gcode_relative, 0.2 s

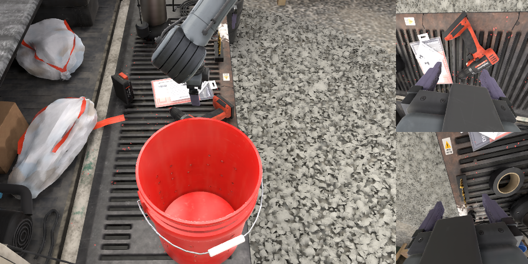R 90 -209 174, 0 0 -100, 100 0 0, 94. L 191 182 168, -8 -15 -99, 16 97 -16, 94. Base. Camera 188 1088 1069, 0 -62 -78, -100 1 -1

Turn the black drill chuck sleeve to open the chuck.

T2 G91 G1 X-9.7 Y2.1 Z-8.0 A2.5 B-2.4 C-13.1 S94.0
